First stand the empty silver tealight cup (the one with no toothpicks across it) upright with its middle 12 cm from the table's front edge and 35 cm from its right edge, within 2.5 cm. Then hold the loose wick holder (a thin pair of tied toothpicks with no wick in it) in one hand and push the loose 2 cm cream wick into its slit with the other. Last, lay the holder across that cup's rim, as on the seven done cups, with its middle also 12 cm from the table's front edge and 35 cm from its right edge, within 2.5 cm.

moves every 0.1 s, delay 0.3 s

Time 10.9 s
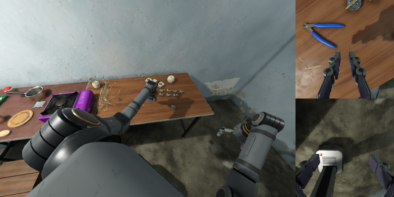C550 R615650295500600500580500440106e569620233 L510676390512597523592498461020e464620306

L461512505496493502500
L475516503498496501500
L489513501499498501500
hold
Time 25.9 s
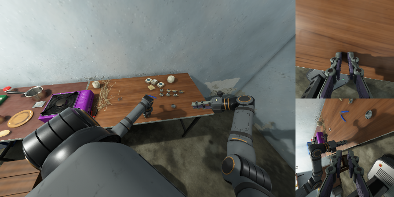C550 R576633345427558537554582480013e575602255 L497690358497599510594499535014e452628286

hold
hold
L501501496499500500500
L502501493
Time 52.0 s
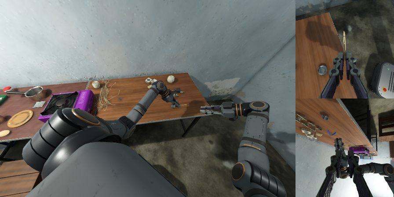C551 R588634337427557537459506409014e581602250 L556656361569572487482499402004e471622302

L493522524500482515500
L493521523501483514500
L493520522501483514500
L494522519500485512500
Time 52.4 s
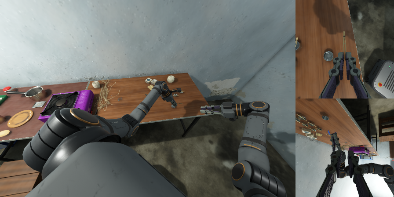C551 R588634337427557537459506409014e581602250 L553664370556583499504496400004e476620303

L495526515500488510500
L496528510500492507500
L498527505
L499520501
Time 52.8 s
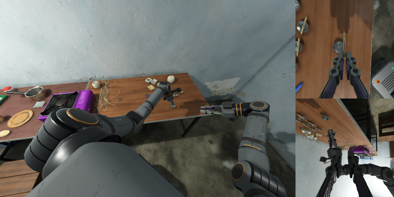C551 R588634337427557537459506409014e581602250 L551672379540591509524498403004e482616306

hold
L499502498
hold
hold
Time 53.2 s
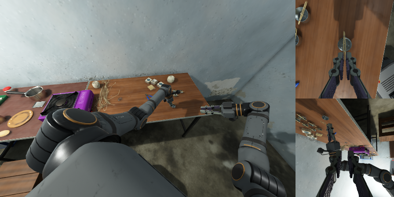C551 R588634337427557537459506409014e581602250 L550682382534594511531500405004e486612309

hold
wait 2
R498498499 L499498499
hold
R498499499
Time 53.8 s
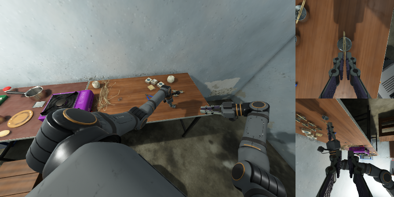C551 R588634337427557537459506409014e581602250 L550683382534593511531500405004e486612309

hold
hold
L499502499
L499505499
L499509499
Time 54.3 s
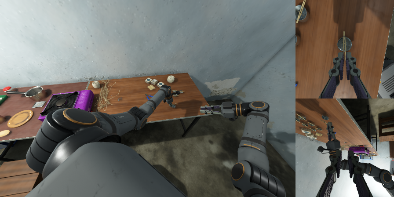C551 R587634337427557537459506409014e581602250 L550683382534593511531500405004e486612309

L499510498
L499510498
L499508498
L499506499
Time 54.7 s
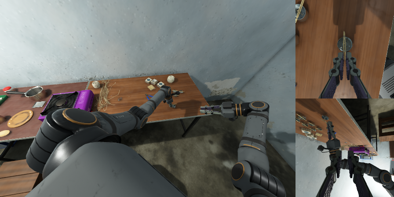C551 R587634337427557537459506409014e581602250 L550685382534593511531500405004e486611310

L500504499
hold
L499500498
hold
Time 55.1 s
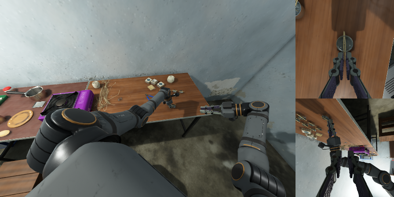C551 R587634337427557537459506409014e581602250 L550689382534593511531500405004e487610311

hold
hold
hold
hold
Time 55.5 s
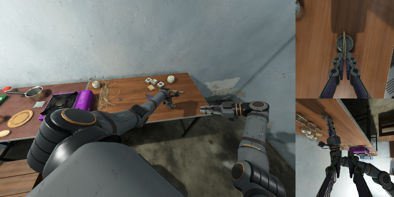C551 R587634337427557537459506409014e581602250 L550689382534593511531500405004e487610311

L499499498
hold
hold
L499499498500500501514
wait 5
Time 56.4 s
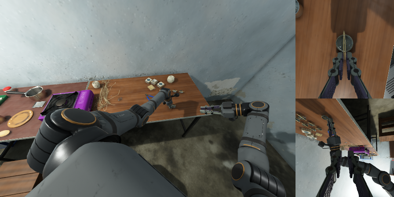C551 R587634337427557537459506409014e581602250 L550689382533594511531500405010e487610311

L497495498
L493487496
L487475495
R499498498 L480466493
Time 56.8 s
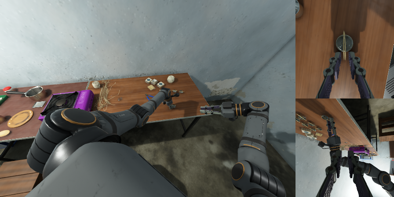C550 R587634337427557537459506409014e581602250 L550689382533594511531500405020e488610311

L476462491
L475463490
L478466492
L482472493
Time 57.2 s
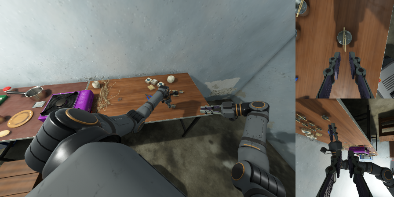C551 R587634337427557537459506409014e580602250 L545681380533594511531501405020e482615307

L488480495
L494489497
hold
hold
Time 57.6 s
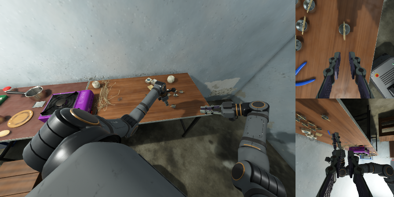C551 R587634337427557537459506409014e581602250 L538670377533594512531501405020e474620303

hold
hold
hold
hold
L500499500
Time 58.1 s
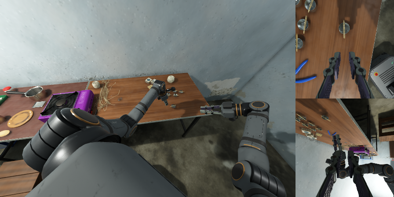C551 R587634337427557537459506409014e581602250 L537668377533594511531500405020e473621303

hold
hold
hold
hold
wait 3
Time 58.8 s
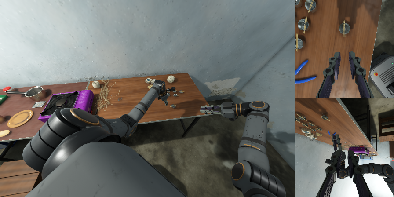C551 R587634337427557537459506409014e581602250 L537668377533594511531500405020e473620303

hold
hold
hold
hold
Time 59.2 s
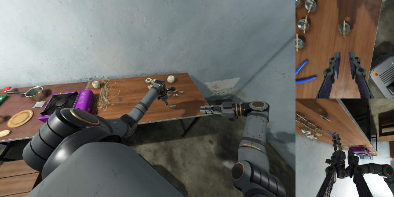C551 R587634337427557537459506409014e581602250 L537668377533594511531500405020e473620303

hold
hold
hold
hold
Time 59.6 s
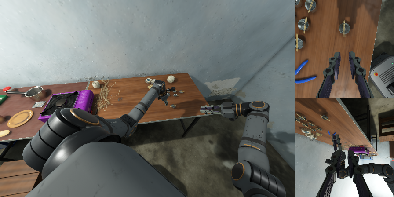C551 R587634337427557537459506409014e581602250 L537668377533594511531500405020e473620303

done
